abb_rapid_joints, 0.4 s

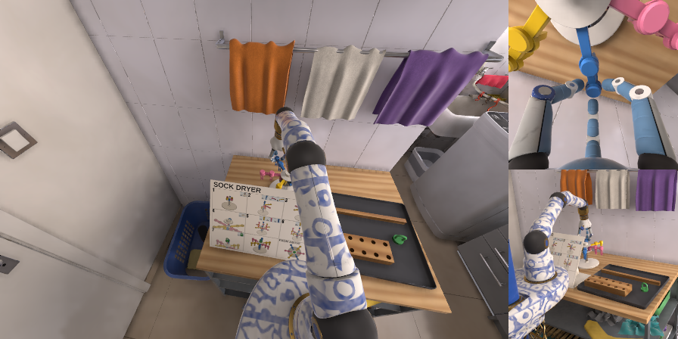R joints -20 60 -13 51 12 63 -74, 696 163 148, 12 3 -99, 13 99 5, 32, tips 0 -24 147, 21 12 146, -21 12 146. Torso joints 593. Base. Camera 18 164 796, 66 11 -74, 17 -99 0
MoveAbsJ [-19.6,59.6,-12.6,51.2,12.5,62.9,-73.7], vmax, fine, tool0;
g_MoveTo 31.9;
Set_thumb [0.0,-24.2,146.6];
Set_index [20.8,11.7,146.4];
Set_middle [-20.7,11.5,146.1];
Set_torso [593.5];
Set_base [0.0,0.0,0.0];

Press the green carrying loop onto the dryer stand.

MoveAbsJ [-18.7,54.3,-13.0,55.7,12.1,64.2,-74.1], vmax, fine, tool0;
g_MoveTo 31.7;
Set_thumb [0.0,-24.3,146.6];
Set_index [21.1,12.0,146.3];
Set_middle [-21.1,11.1,146.0];
